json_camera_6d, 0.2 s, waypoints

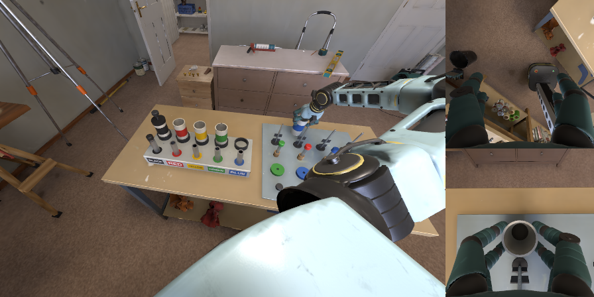R 391 -138 735, 7 23 97, 99 13 -10, 36, tips 19 -26 131, 19 26 131, -19 28 131, -19 -27 131. L -521 138 230, 0 62 79, 81 -46 36, 112, tips 19 66 131, 19 -66 131, -19 -66 131, -19 66 131. Base. Head -35 52. Camera 590, 0 -62 -79
{"right": {"position": [0.391, -0.138, 0.735], "rotation": [0.147, -0.964, 0.220, 0.987, 0.127, -0.101], "gripper": 0.036, "thumb": [0.019, -0.026, 0.131], "index": [0.019, 0.026, 0.131], "middle": [-0.019, 0.028, 0.131], "ring": [-0.019, -0.027, 0.131]}, "left": {"position": [-0.521, 0.138, 0.230], "rotation": [-0.580, -0.641, 0.503, 0.815, -0.457, 0.357], "gripper": 0.112, "thumb": [0.019, 0.066, 0.131], "index": [0.019, -0.066, 0.131], "middle": [-0.019, -0.066, 0.131], "ring": [-0.019, 0.066, 0.131]}, "base": [0.000, 0.000, 0.000], "head": [-0.619, 0.906]}

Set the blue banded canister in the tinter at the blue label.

{"right": {"position": [0.389, -0.147, 0.727], "rotation": [0.147, -0.964, 0.220, 0.987, 0.127, -0.101], "gripper": 0.017, "thumb": [0.019, -0.010, 0.126], "index": [0.019, 0.002, 0.123], "middle": [-0.019, 0.002, 0.122], "ring": [-0.019, -0.001, 0.122]}, "left": {"position": [-0.520, 0.138, 0.230], "rotation": [-0.580, -0.641, 0.502, 0.815, -0.458, 0.357], "gripper": 0.112, "thumb": [0.019, 0.066, 0.131], "index": [0.019, -0.066, 0.131], "middle": [-0.019, -0.066, 0.131], "ring": [-0.019, 0.066, 0.131]}, "base": [0.000, 0.000, 0.000], "head": [-0.619, 0.906]}
